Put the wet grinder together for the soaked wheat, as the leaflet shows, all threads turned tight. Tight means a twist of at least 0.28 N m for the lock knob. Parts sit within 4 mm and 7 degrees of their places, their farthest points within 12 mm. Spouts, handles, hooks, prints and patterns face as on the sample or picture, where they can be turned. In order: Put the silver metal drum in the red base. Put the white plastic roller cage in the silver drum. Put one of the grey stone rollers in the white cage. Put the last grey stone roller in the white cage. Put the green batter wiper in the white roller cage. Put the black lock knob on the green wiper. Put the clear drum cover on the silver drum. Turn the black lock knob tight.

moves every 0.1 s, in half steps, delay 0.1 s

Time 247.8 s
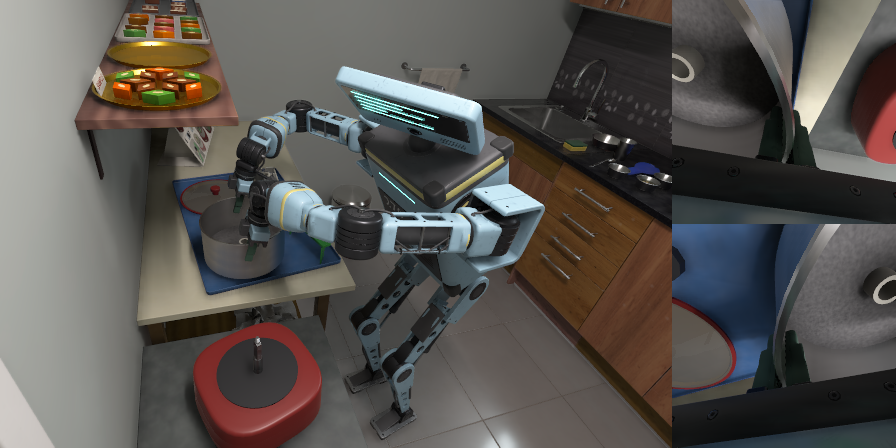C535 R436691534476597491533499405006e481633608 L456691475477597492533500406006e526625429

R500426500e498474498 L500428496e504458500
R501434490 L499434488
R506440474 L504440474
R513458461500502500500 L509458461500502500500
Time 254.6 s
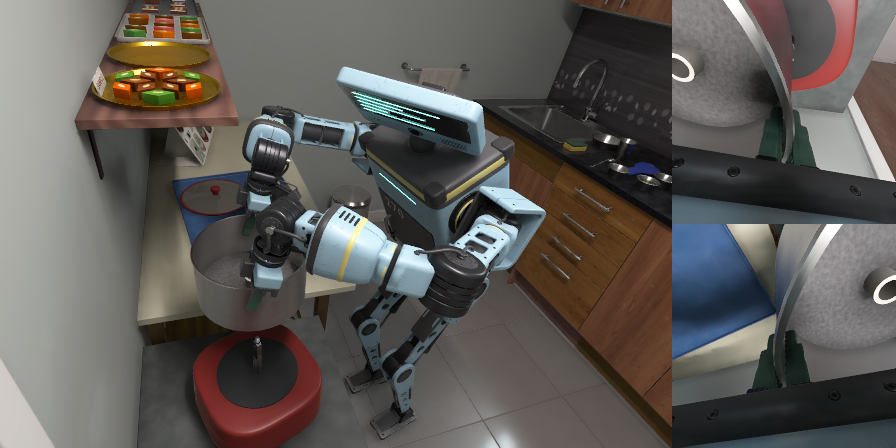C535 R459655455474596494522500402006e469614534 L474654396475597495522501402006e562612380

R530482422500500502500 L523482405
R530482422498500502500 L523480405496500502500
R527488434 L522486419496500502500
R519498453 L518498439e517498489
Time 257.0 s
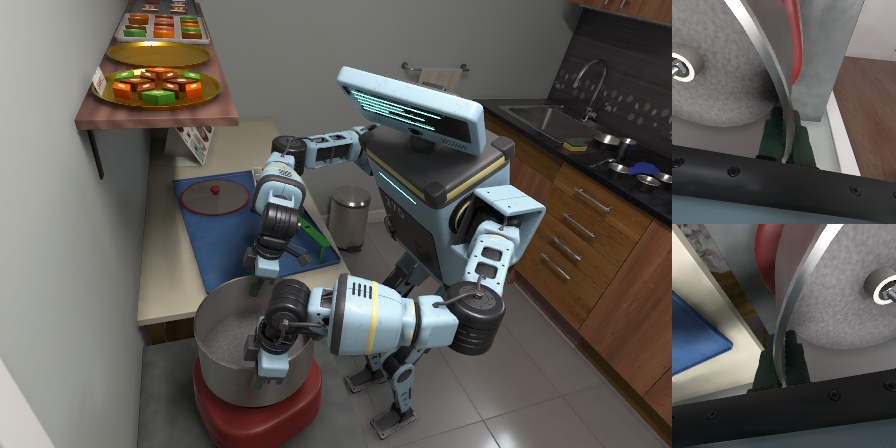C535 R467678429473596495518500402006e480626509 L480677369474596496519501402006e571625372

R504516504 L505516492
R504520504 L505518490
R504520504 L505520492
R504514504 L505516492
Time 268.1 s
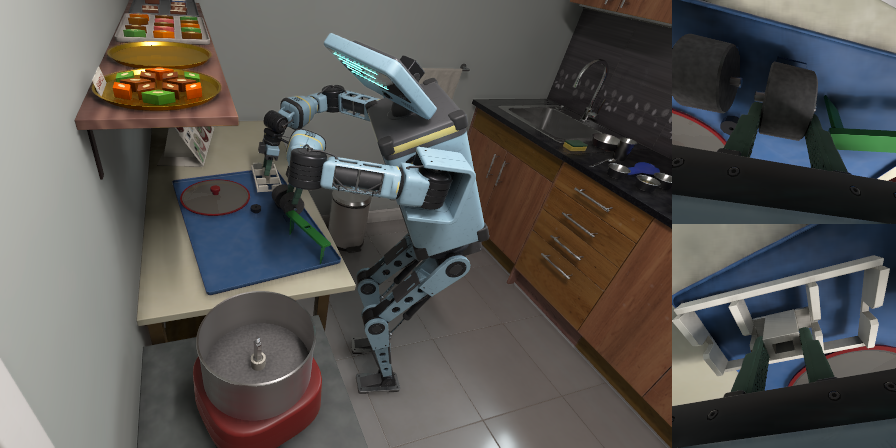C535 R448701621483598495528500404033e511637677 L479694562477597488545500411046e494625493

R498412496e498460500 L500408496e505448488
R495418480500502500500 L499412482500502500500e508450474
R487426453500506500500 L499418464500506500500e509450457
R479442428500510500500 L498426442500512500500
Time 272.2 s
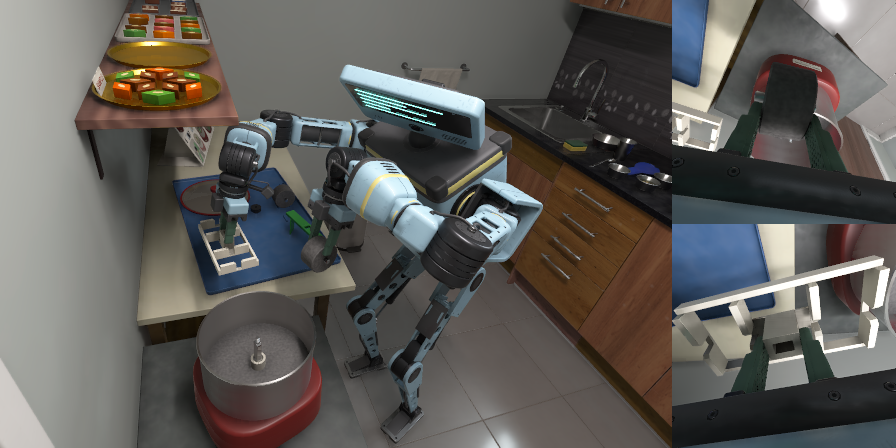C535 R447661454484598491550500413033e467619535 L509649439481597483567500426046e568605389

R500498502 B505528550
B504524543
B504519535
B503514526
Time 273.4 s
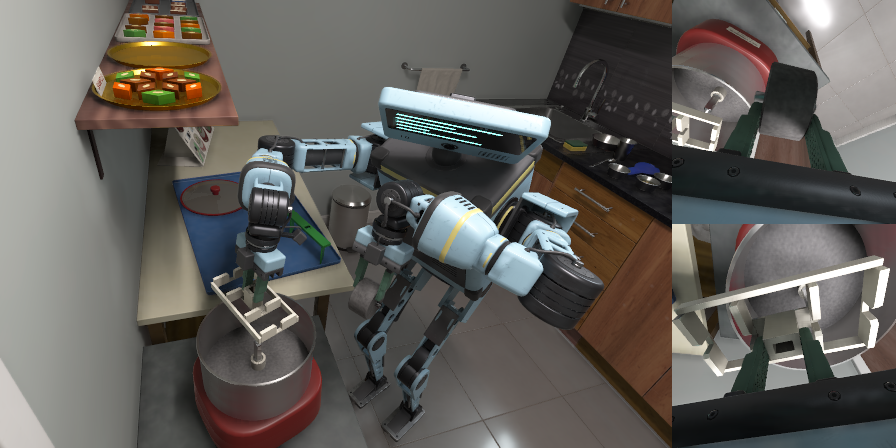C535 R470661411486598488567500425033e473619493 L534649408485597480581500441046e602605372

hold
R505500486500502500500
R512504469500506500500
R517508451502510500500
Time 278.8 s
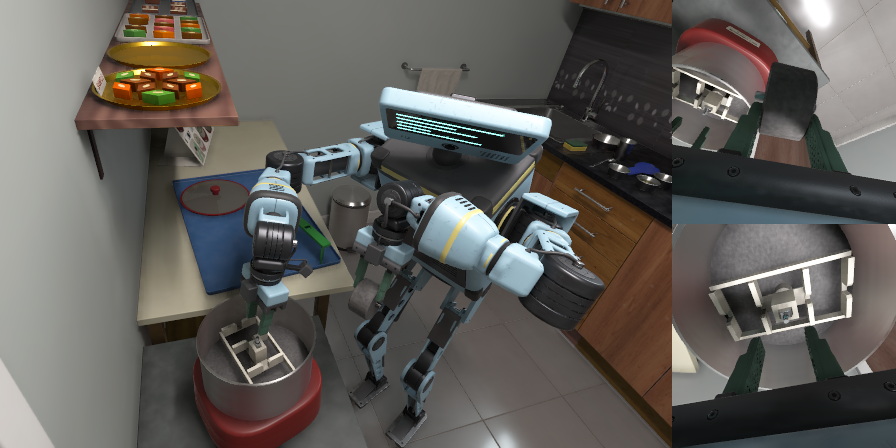C535 R474672400487599489560499420044e480624483 L533649408485597480581500441046e602605371

R500472588 L440504472498510502500
R501478594 L422504465498514502500
R501484598 L409506456498516502500
R501484596 L403508453496518504500e450514523
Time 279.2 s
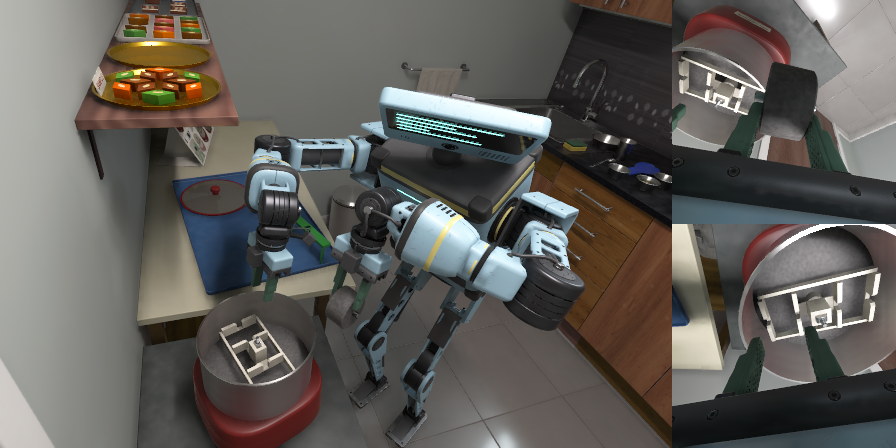C535 R474664420486598489560499420044e470621498 L519651401482596480575501434046e596608373

R502486586 L401508453496518504500e450512527
R503486572 L401506453496518504500e446512532
R502492554 L407512455496518504500e443514536
R501494536 L415520458496516504500e447518536
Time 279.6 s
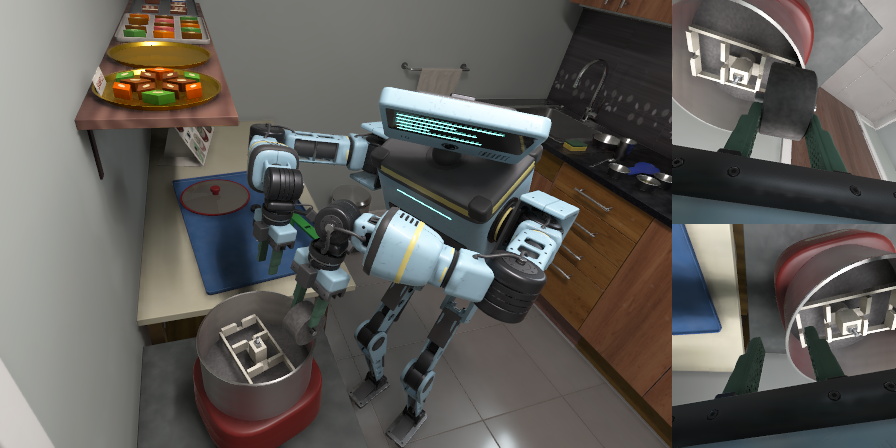C535 R475661437486598489560499420044e464620515 L498653391478596481566500425046e585611379

R501498518 L438538470498512502500e458530527
L463550483498508502500e473534514
L484562493e490534501
L496562500e498530496
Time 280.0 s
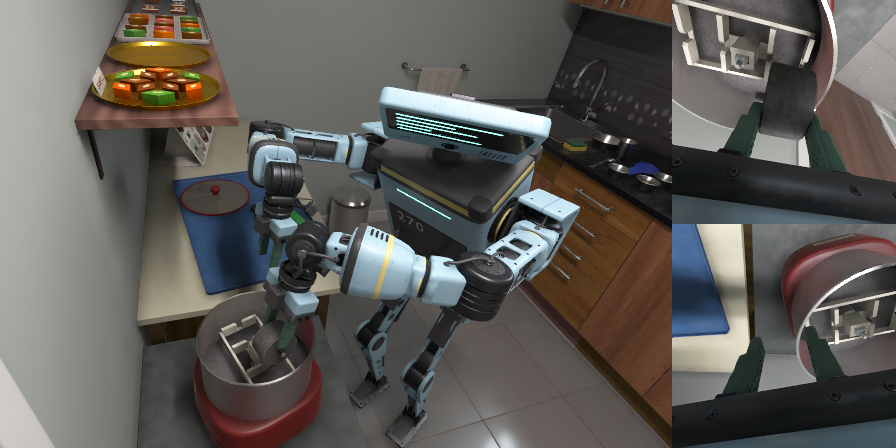C535 R475661440487599489560499420044e463620519 L487661386476595482560500420046e576617384

L500550502e500524496
L502536502e502518496
L502518502e500508498
hold
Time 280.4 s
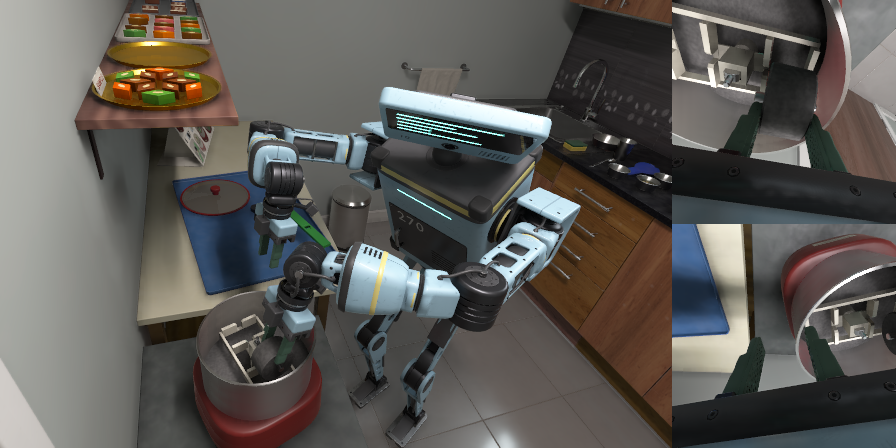C535 R475661440487599490560500420044e463620519 L486673385475595481560500420046e576623384

hold
hold
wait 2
L498506502
L496518504502498502500
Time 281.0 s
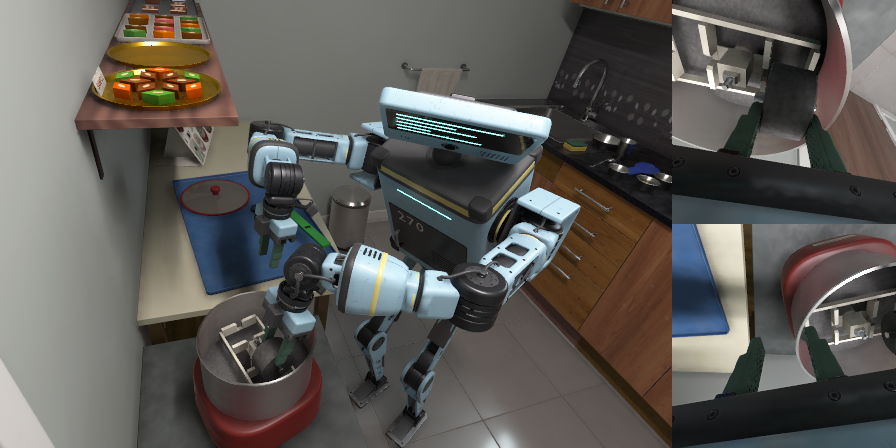C535 R475661440487599490560500420044e463620519 L486674385475595481560500420046e576623383

L498528504
L500530502
L502530500
L502528500
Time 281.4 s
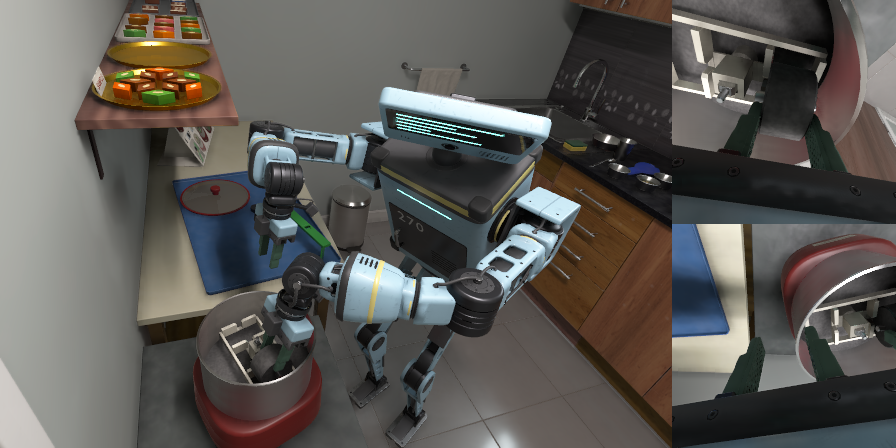C535 R475661440487599490560500420044e463620519 L485680386475595482561501421046e575627384

L502522502
L502516502
L502514502
L500514500
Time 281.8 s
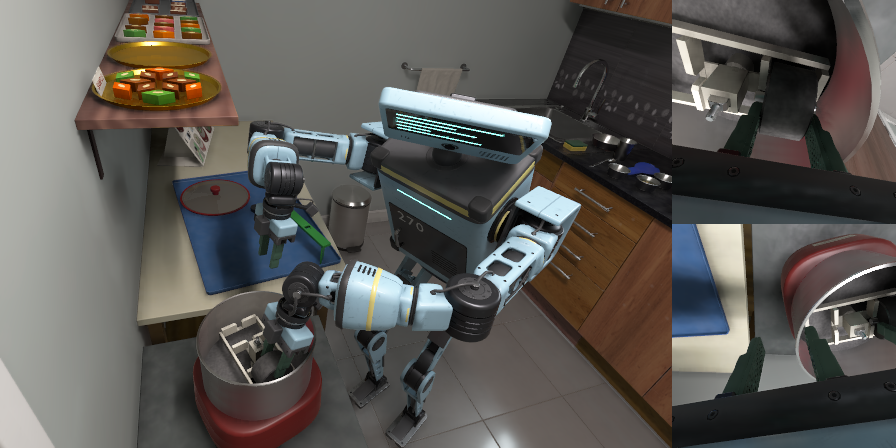C535 R475661440487599490560500420044e463620519 L485686386475595482561501420046e575630383

L500512500
L500510500e496500502
Le500496500
hold
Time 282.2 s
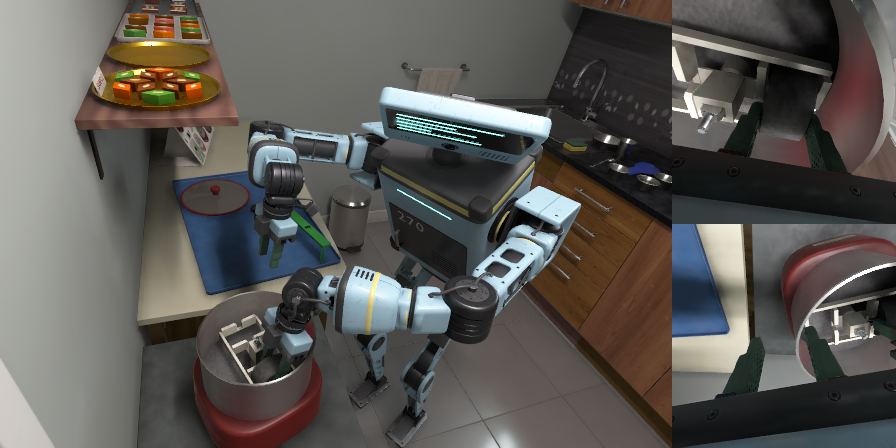C535 R475661440487599490560500420044e463620519 L485690386475595482561501421046e575632384

hold
hold
L502502500500500500510
hold
hold
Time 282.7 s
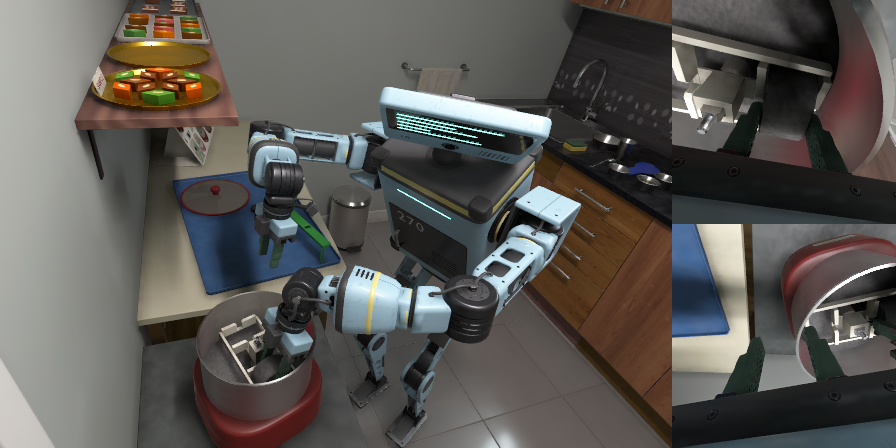C535 R475661440487599490560500420044e463620519 L485690386474595482561501420054e575631384

L500502500
hold
hold
R497504510500498502516 L500490502
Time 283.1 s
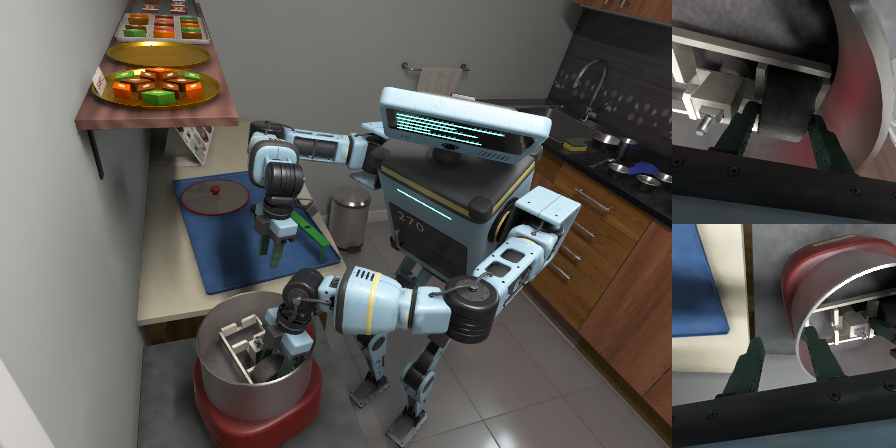C535 R475661440487599490560500420044e463620519 L485690386474595482561501421056e575632384

R492510526498492502500 L500474502
R485518543498484502500 L500454500
R480524559498480504500 L498438500
R480524557498480504500 L500428502500502498500
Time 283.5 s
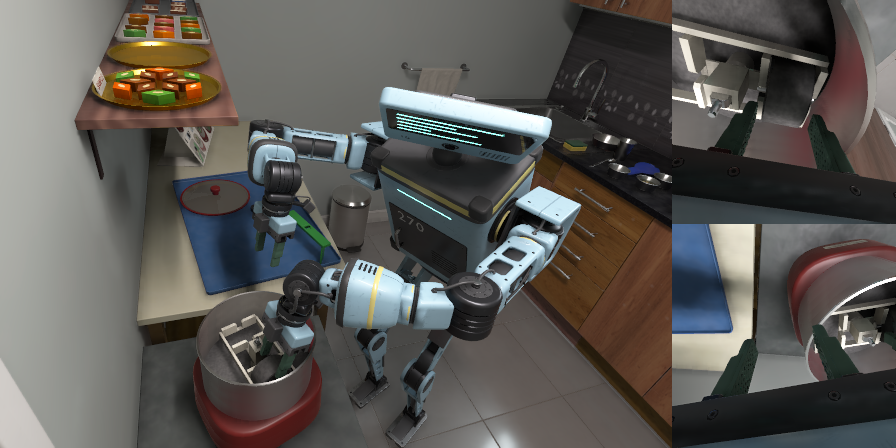C535 R473664447486598487566500425060e462621525 L485683386474595482561501420056e575629383

R485520545498484502500 L503424508500504498500e504454502
R492512526498490500500 L510440525500512498492
R497504510 L519462545500522496500
L526482564502528496500
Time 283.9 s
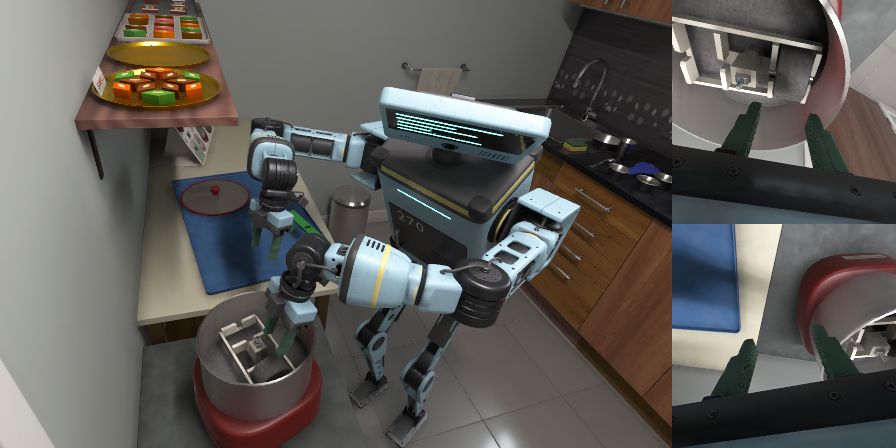C535 R470667455486598484573499432060e461625537 L487669390475595483555500417048e576621383

L527488570500530496500
L525494566500530494500
L522496558500528494500
L519498547502522496500
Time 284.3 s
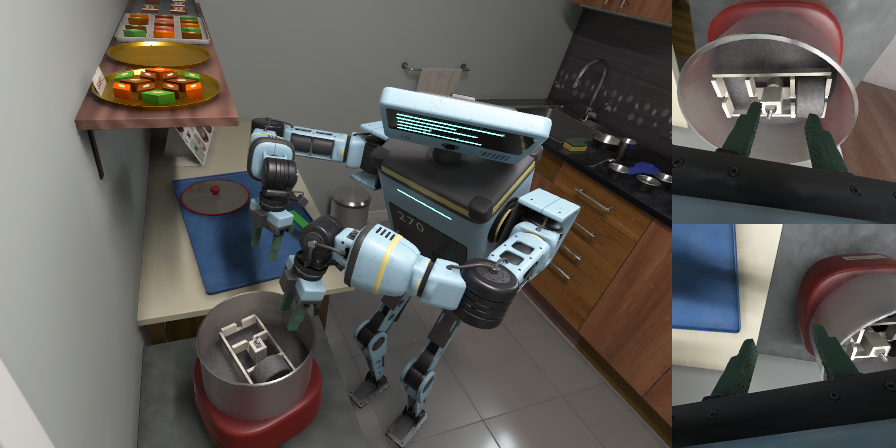C535 R470667455486598484573499432060e461625538 L493667404475596489535499407048e578619382

L514498533502514498500e504492498
L509498519500508498500
hold
hold
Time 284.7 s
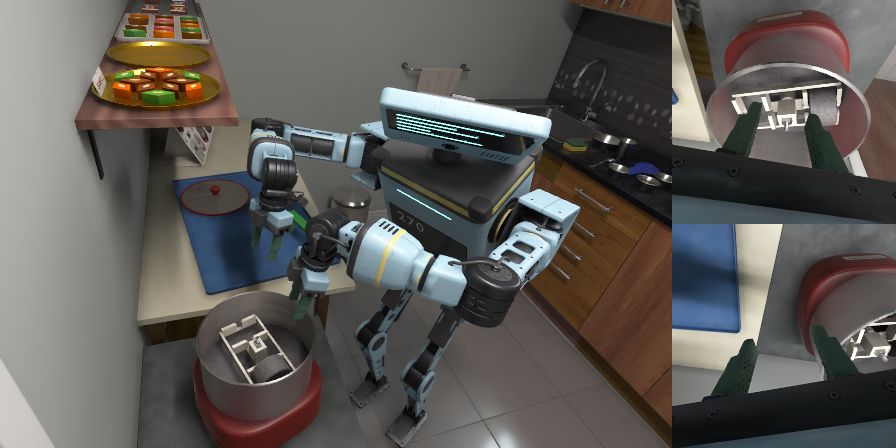C535 R470667455486598484573499432060e461625538 L495667410476597492526498403048e578618382

hold
B500500499
B499498493
B498495481
B497491467
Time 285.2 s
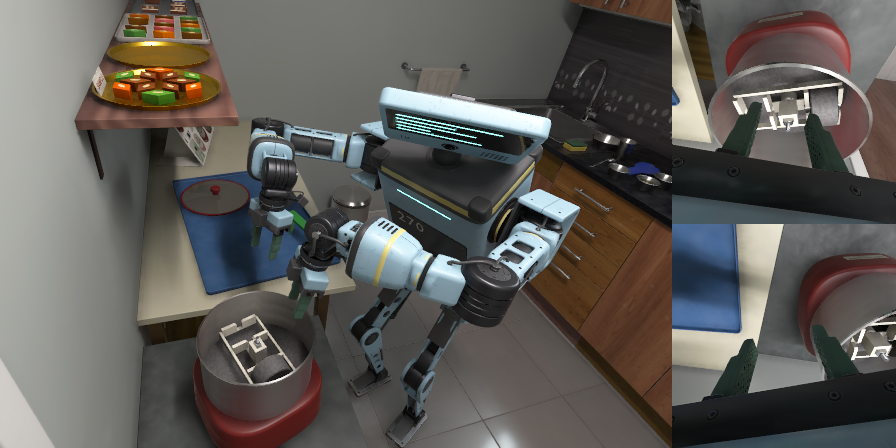C535 R470667456486598484572499431060e461625539 L495667411476597492525499403048e577618382

B496487454
B494484443
B493482434
B493481429
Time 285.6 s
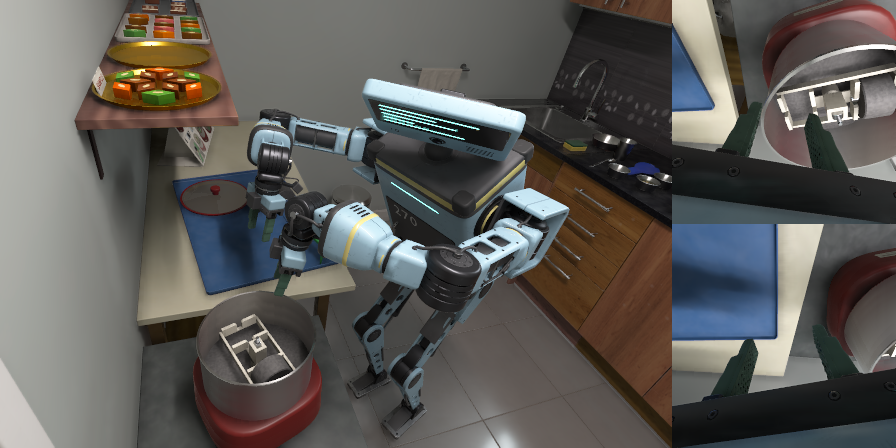C535 R463667478484598486563499422060e465625561 L481667430475597496513499401048e560618391

B493480425
B492480425
B492480427
B493482431
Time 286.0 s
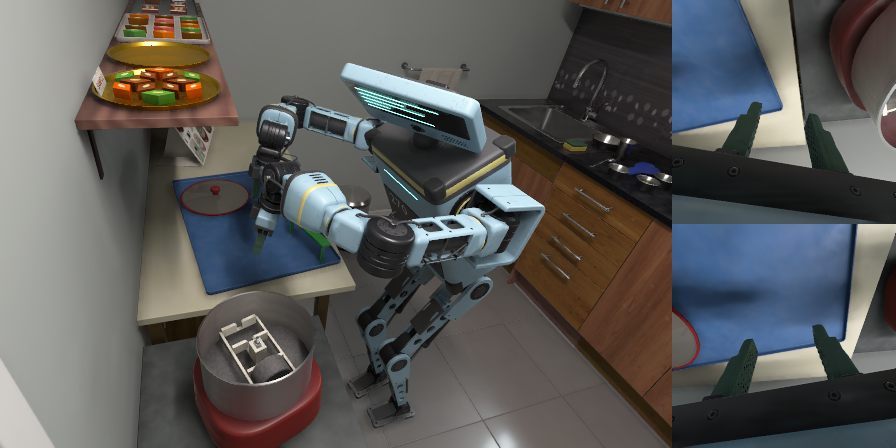C535 R457667517482598490545499410060e478625598 L465667466475597501491499400048e534618411

B494484438
B495486448
B496489460
B497493474
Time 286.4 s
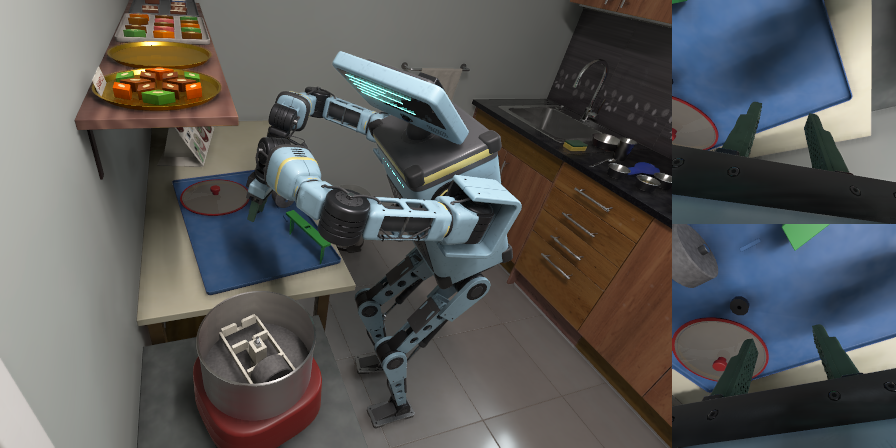C535 R460667551480598494527499404060e495625626 L458667499475597505472498404048e515618432

B499497487
hold
hold
hold
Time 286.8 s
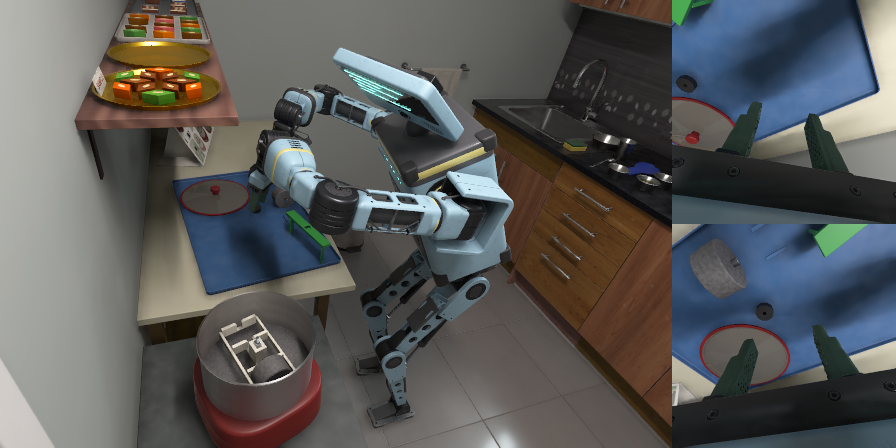C535 R462667559480598495522499402060e501625633 L458667508475597507468498405048e511618438

hold
R505506516500496502500 L513504509500506500500
R510514535500490502500 L527510518500512498500
R516524555500484502500 L542516529498520498500
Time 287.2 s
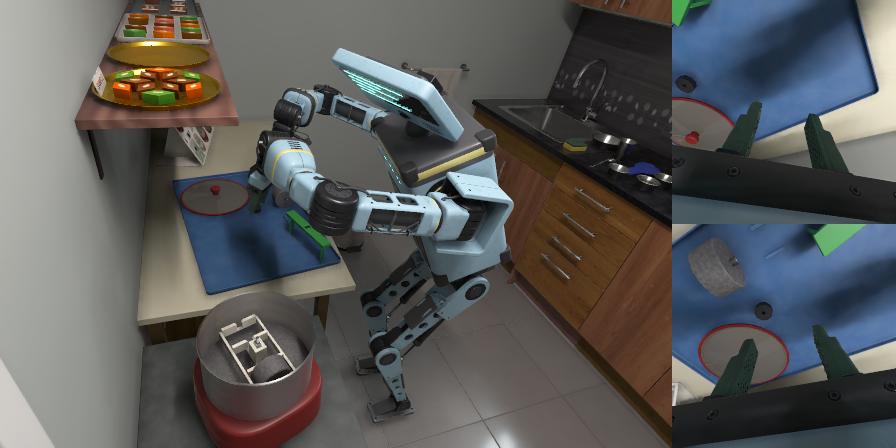C535 R462667559480598495523499403060e501625634 L458667507475597507467499405048e511618438

R519530570498480504500 L553520540498526496500
R522536582498478506500 L565522545498530496500
R522540584500478504500 L569524547498534496500e495506516
R518548563500482504500 L571526549498534496500
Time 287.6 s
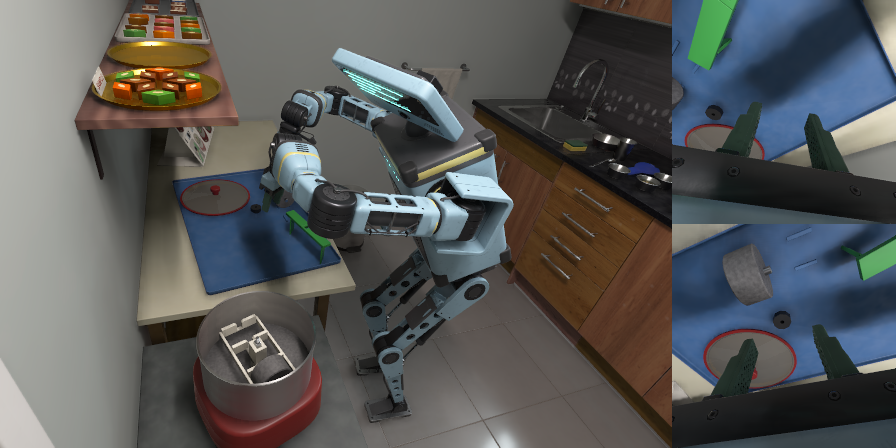C535 R466673572478597491534499406060e513629647 L467670514479597510453499412048e510621439

R511554537500490502500 L571526549498534494500
R505548516500496500500 L571526547498534494500
R500536504 L567528543498532496500
R500520500 L550538532498524496500
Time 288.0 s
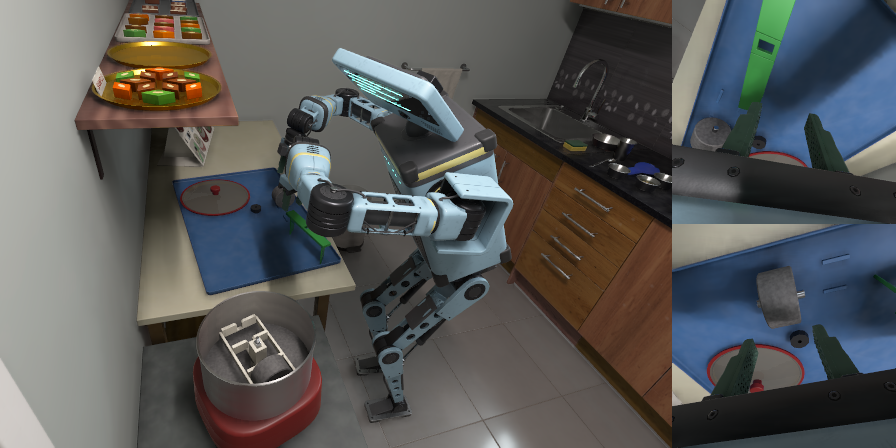C535 R469683584477597488544500410060e523633655 L483676525485598513432499427048e509623443

L529548518498514498500e497522514
L512546507e497518510
L502534502
L500520500
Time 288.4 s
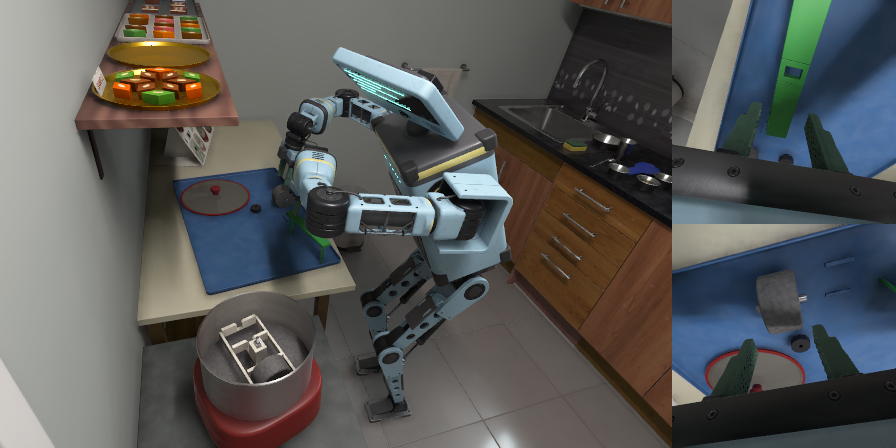C535 R469687584477597488545500410060e523633655 L492685530489598513422499438048e508627447

hold
hold
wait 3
R498500498 L498500498
hold
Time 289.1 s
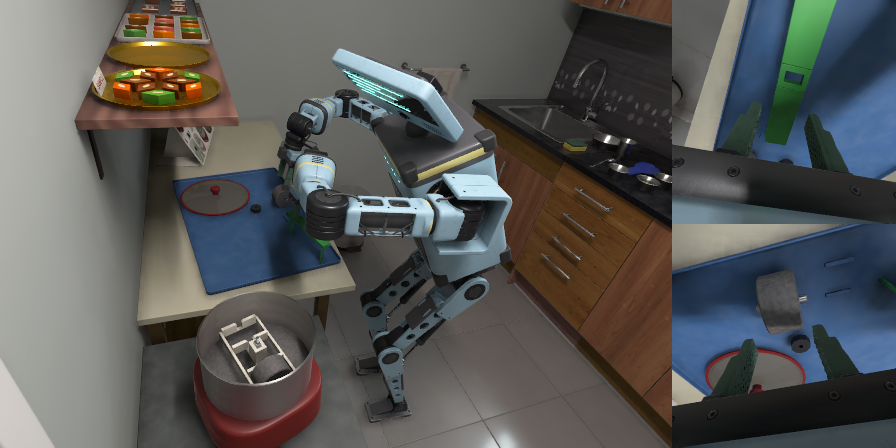C535 R469687584477597488544500410060e523634655 L492688530489598513422499438048e508629447

hold
hold
R502514500 L502508498
R502528498 L502516496
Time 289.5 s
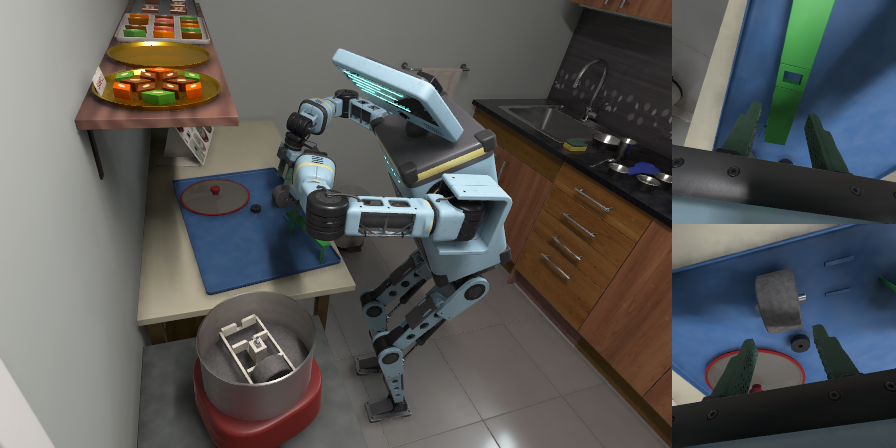C535 R469687583477597488544500410060e523634654 L492688530489598513422499438048e508629447

R502534498 L502522496
R500530500 L500522496
R500530500e498502498 L500522498
R502528500 L500520498
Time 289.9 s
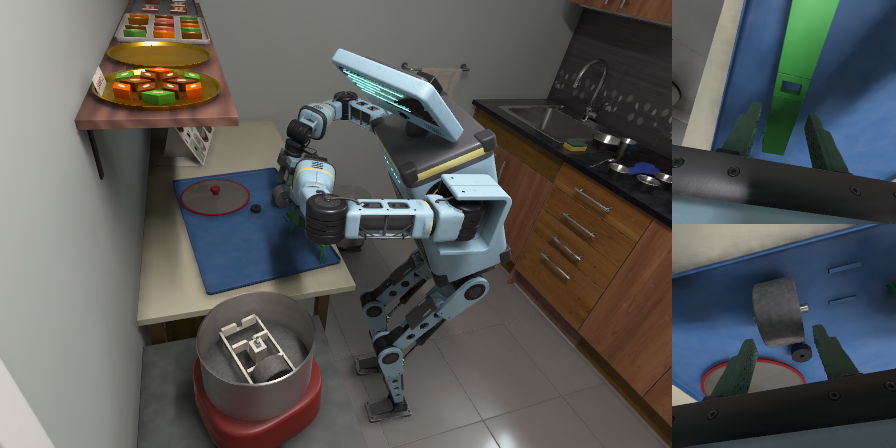C535 R469694583477597488544500410060e523636654 L492693529489598513422500438048e508631446

R500524500 L500518500
R500524500 L502516500
R500514500
L500502500
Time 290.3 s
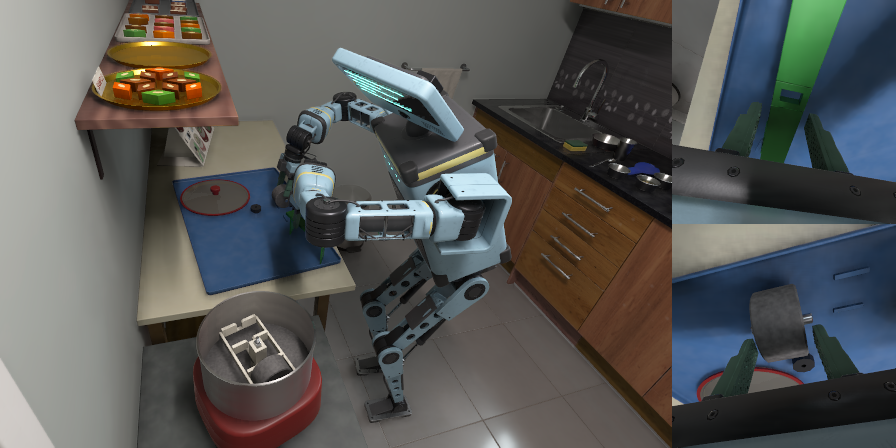C535 R469699583477597488544500410060e522636654 L492696529489598513422500438048e508633446

hold
hold
R500500500500500500473 L500500500500500500477
hold
hold
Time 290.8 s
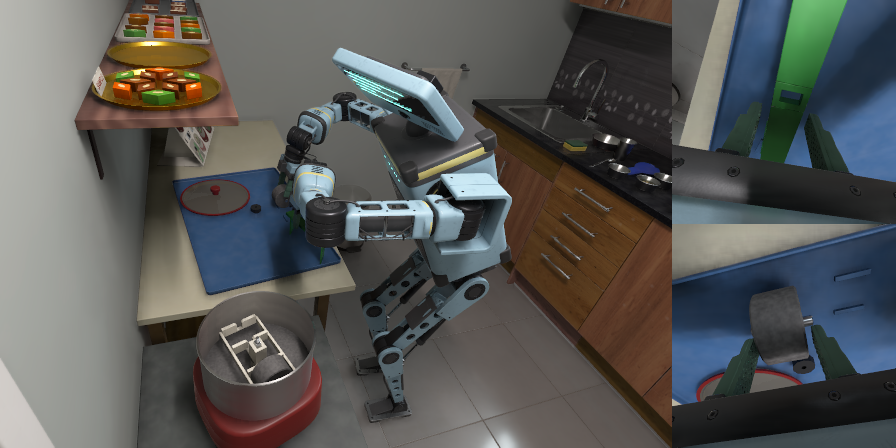C535 R469699583477597488544500410050e523637654 L492696529489598513422500438042e508633446

hold
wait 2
R500496500 L500496500500500500492
R500480500 L500482500
R500458500 L500462500
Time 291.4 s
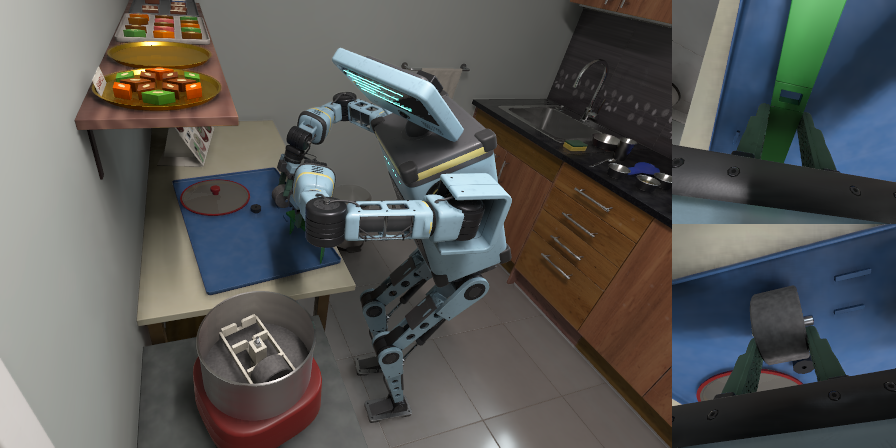C535 R469699583477597488544500410046e523637654 L492696529489598513422500438031e508633446

R498432498 L500440500
R500412498 L500422498e500456502
R498404496e496470498 L500414498500498500500e502448498
R497408488500502500500 L501416492e504454496
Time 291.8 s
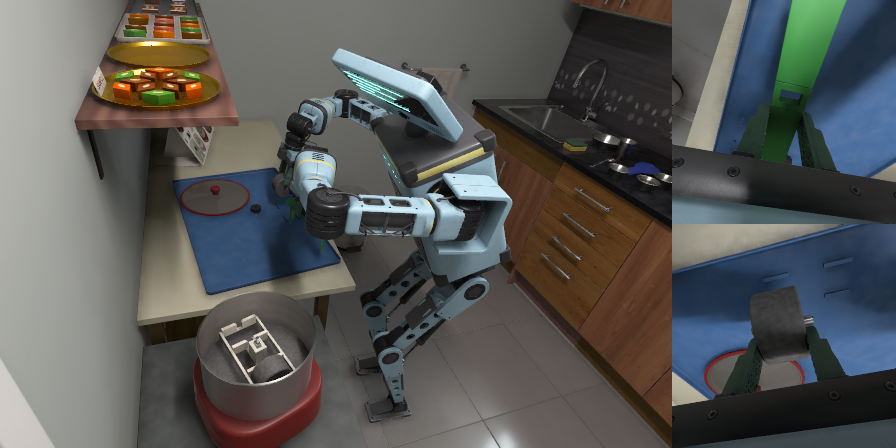C535 R469685583477597488544500410046e523634654 L492682529489598513422499438031e508627446

R491420461 L500420474500492500500e510456479
R486436435500504500500 L499428450500486498500e515460459
R482448411500504502500 L499436428500480500500e522462437
R481460400500504502500 L500446412500476500500
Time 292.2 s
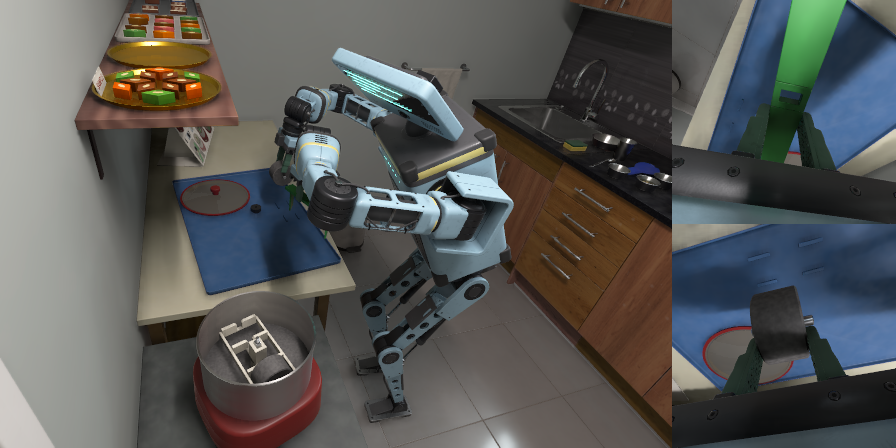C535 R467669573477597489542500409046e515628649 L492665522488598512427500432031e510617441

R481466396500504500500 L501452406500472498500
R481466398500506500500 L503452406500472498500
R481464398 L500452408498474500500
R481464398500504502500 L500452408498474500500e545476433
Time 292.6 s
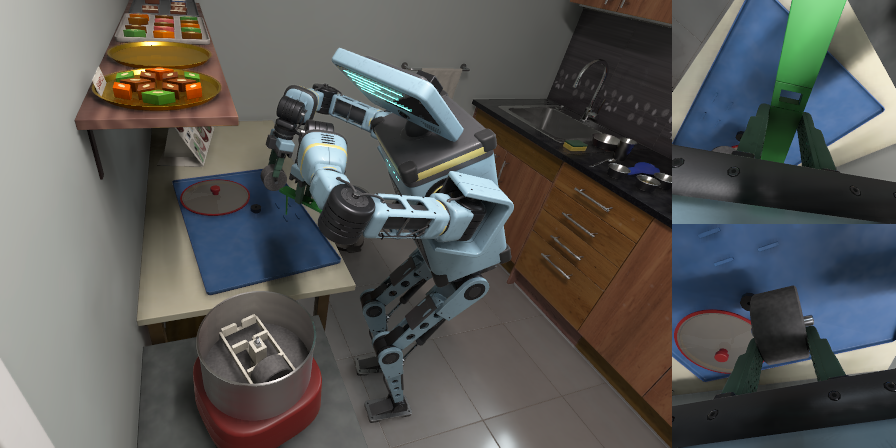C535 R463663551477597490539500408046e500624631 L492655502486598510442500419031e517612424

R483466399500504502500 L503452406498474500500e549480433
R483466399498504500500e465472403 L503452404500472500500e553482436
R481464398498504500500e473470402 L503454406500472498500e552486441
R481464400500506502500e479472400 L500452410500474500500e552486447
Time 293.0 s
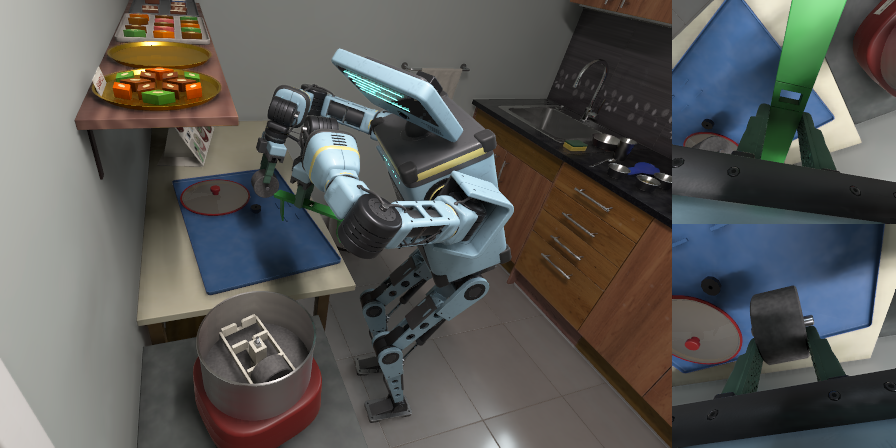C535 R458656530477597490536500407046e490619610 L493644482484598507459500409031e528608410

R484470411e486478407 L502458418500476500500e545494457
R485472423500504502500e494482417 L501462428498480500500e541492465
R488478443e498486440 L502474448498486500500
R493484461e501488460 L500480466500490500500
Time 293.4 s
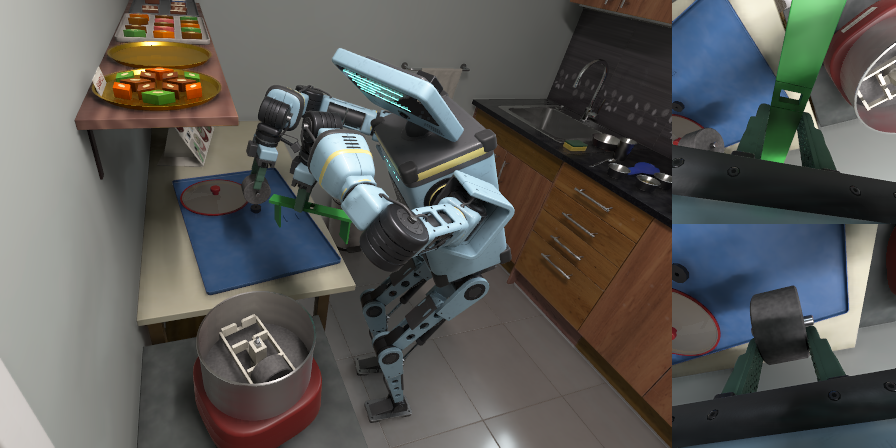C535 R455651513476597492534500406046e487614590 L493637466483599505473500404031e538606400

R497492484 L501490484500494500500
hold
R500496502 L500500500
hold
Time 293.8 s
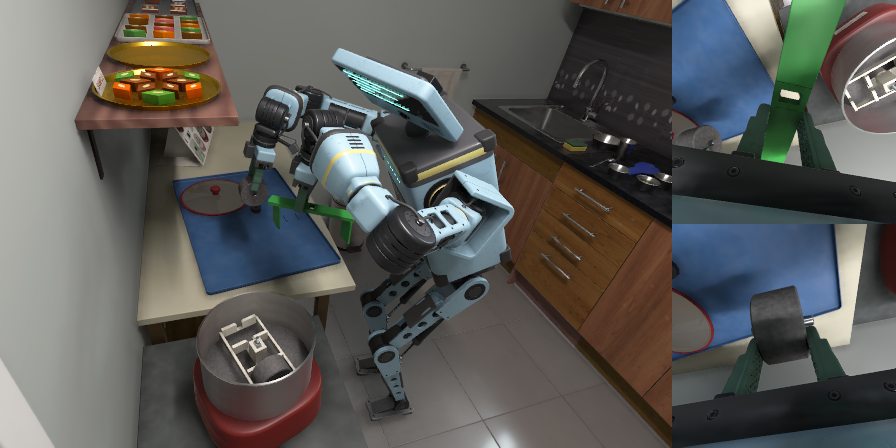C535 R454649507476597491533500406046e487613584 L493634462483598504478500402031e541606398

B500501501
B501504507
B503510517
B506518529
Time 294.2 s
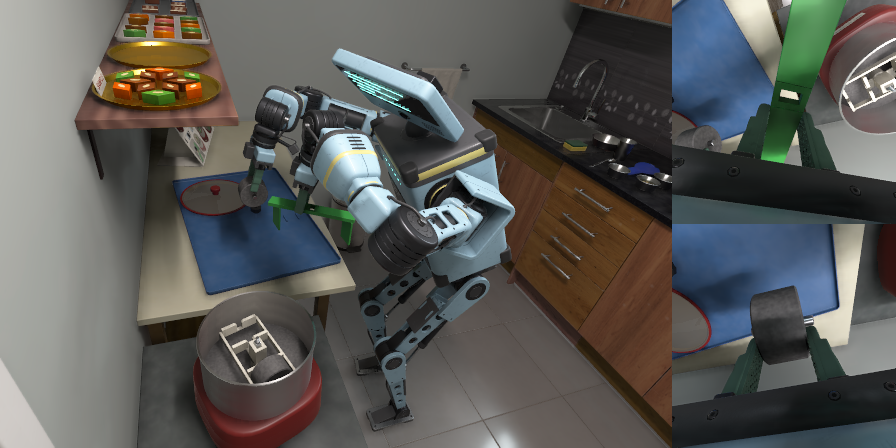C535 R454649505476597491534500406046e486613583 L494634460483598503479500402031e541606397

B508525540
B509530548
B509532553
R502494500500502500500 B509534555
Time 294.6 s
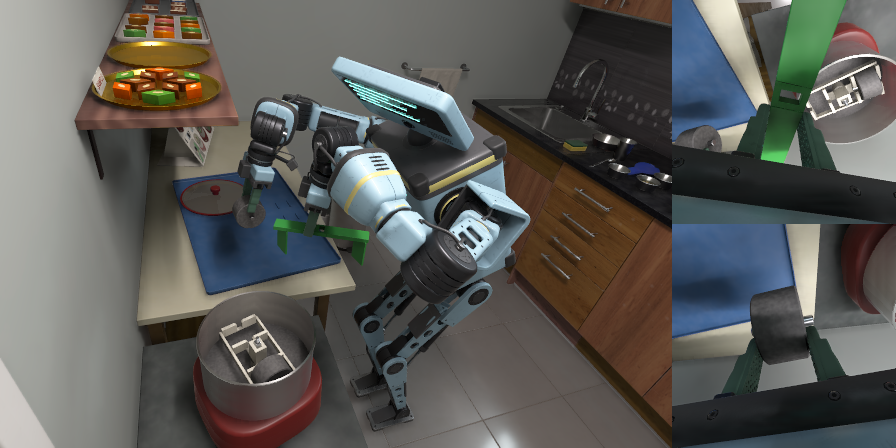C535 R456649480477597489544500410046e479613561 L500635440483598502490500401031e555606382

B509533553
B509531550
B508526544
B506520534
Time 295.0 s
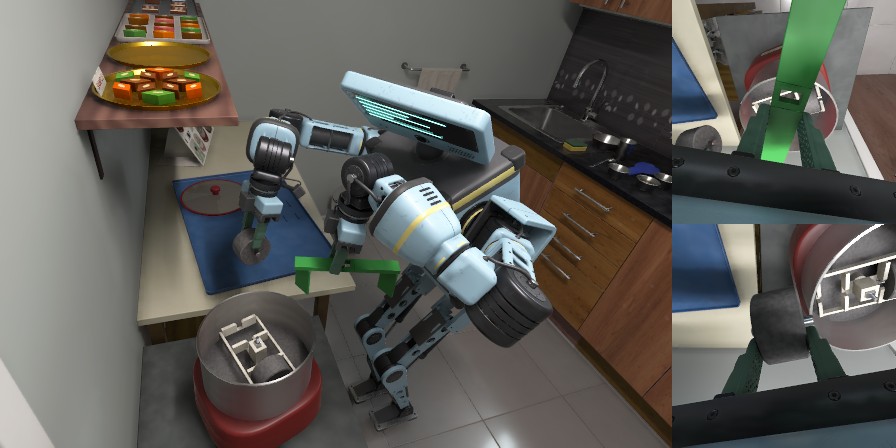C535 R465649440479597485559500419046e474613527 L516635407483598499507500400031e577606362

B504514523
B502506510
hold
hold
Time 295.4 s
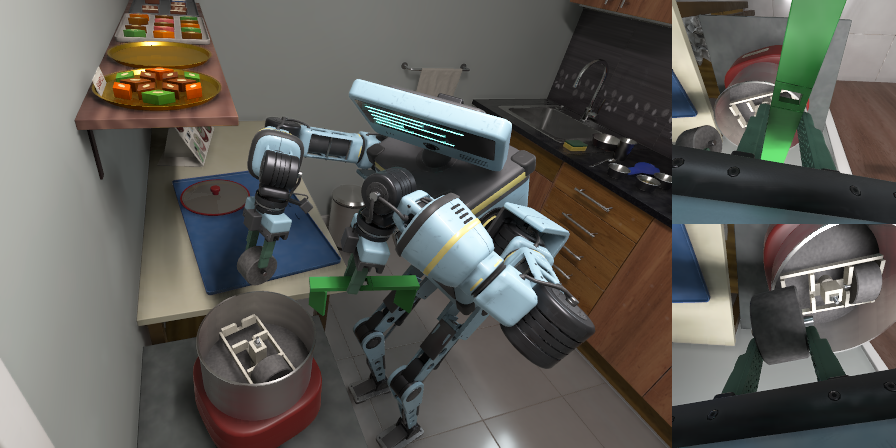C535 R470649427480597484563500422046e474613511 L522635398483598498513500401031e589606355

hold
hold
R504496498
hold
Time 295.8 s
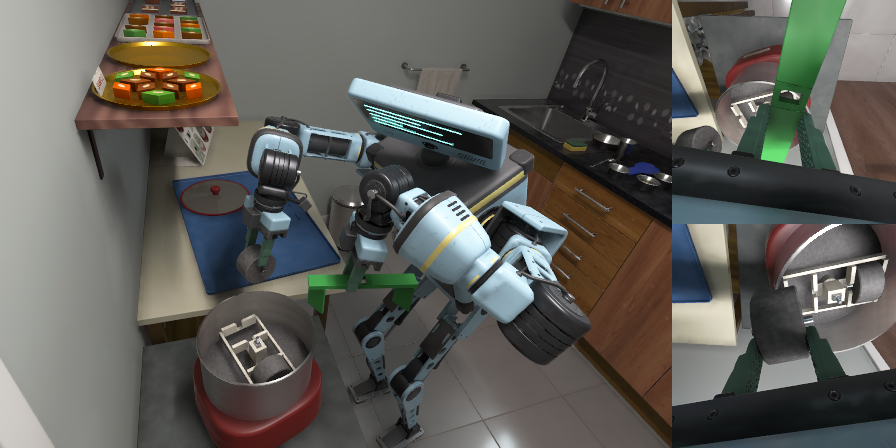C535 R469649428480597484563500422046e474613512 L522634399483598498513500401031e588606355

hold
R495502484498500502500
R489510461498502504500
R484522441498504504500
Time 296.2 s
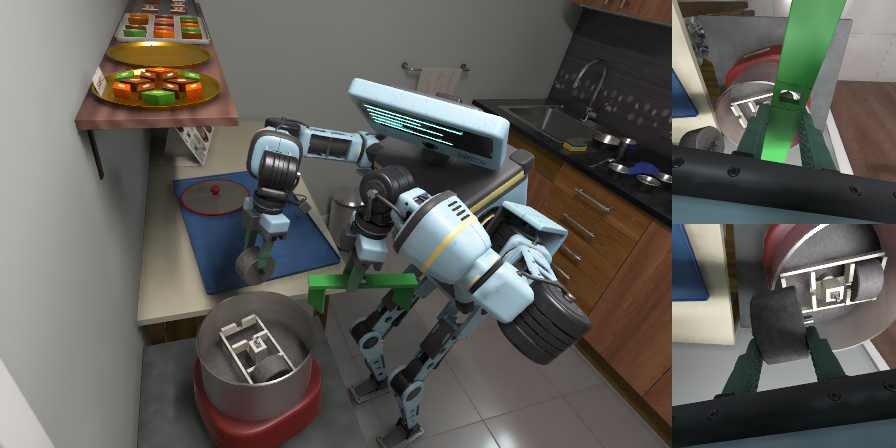C535 R468650426479596483563500422046e474613511 L522634399483598497513500401031e588606355

R483532433496504506500
R486546445
R490558465496502504500
R495566484
